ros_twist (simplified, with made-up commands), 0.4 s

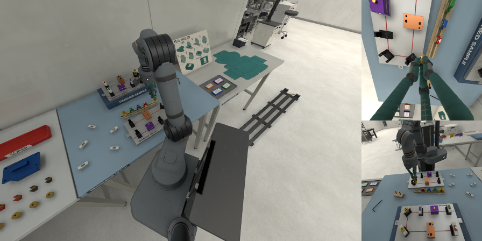R 353 -377 114, 1 0 -100, 93 37 1, 10. Base. Camera -32 101 664, 22 -54 -81, -92 -38 0

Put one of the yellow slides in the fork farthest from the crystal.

twist: {linear: {x: -0.136, y: 0.038, z: 0.017}, angular: {x: 0.00, y: 0.00, z: -1.70}}
gripper: {position: 0.000}
cmd_vel: {linear: {x: 0.000, y: 0.000}, angular: {z: 0.000}}
